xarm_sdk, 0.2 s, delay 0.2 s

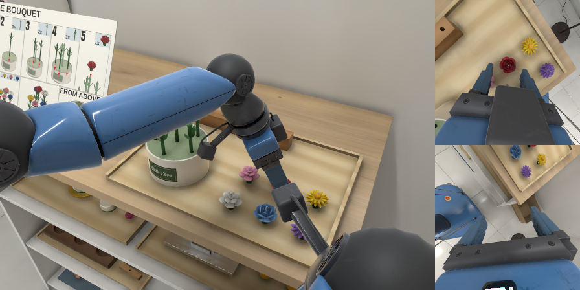R 331 -196 985, 44 19 -88, 84 -42 34, 94. L 576 -45 909, 27 -30 -91, -75 -66 0, 60. Base. Camera 90 -211 1375, 67 40 -62, 51 -86 -1
right.set_servo_cartesian([331.2, -196.0, 984.7, 158.9, -20.2, 71.2])
right.set_gripper_position(850)
left.set_servo_cartesian([575.7, -45.1, 909.4, -179.9, -23.8, -48.5])
left.set_gripper_position(547)
base.move(0.0, 0.0, 0.0)

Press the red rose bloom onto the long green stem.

right.set_servo_cartesian([331.8, -196.0, 984.6, 158.9, -20.2, 71.2])
left.set_servo_cartesian([583.3, -53.6, 884.0, -179.9, -23.8, -48.4])
left.set_gripper_position(501)
base.move(0.1, 0.0, 0.0)
